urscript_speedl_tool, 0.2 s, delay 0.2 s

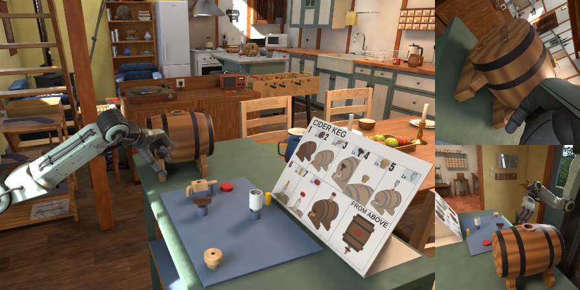R -176 443 980, 47 87 14, 9 -20 98, 32, tips 19 21 149, 20 91 150, 8 53 89, -13 48 80. Camera 569, 0 36 93, 100 1 0

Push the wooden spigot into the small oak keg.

speedl(in_tool([-0.130, -0.016, 0.046, -0.12, -0.12, -0.70]), a=5)
rq_move(184)
set_thumb([0.000, 0.000, 0.000])
set_index([0.000, 0.000, 0.000])
set_middle([0.000, 0.000, 0.000])
set_ring([0.000, 0.000, 0.000])
